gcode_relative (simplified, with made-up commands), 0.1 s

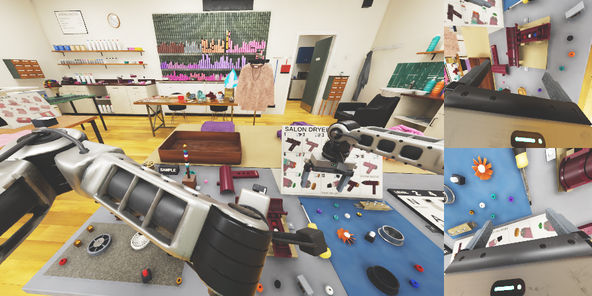R 505 -398 113, 0 0 -100, 27 96 0, 110. L 340 -98 188, 61 -35 -71, -61 36 -71, 110. Base. Head -5 28. Camera 131 -8 484, 88 -8 -47, -9 -100 0

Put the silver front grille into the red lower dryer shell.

M100 (base) 9.4 0.1 -3.1
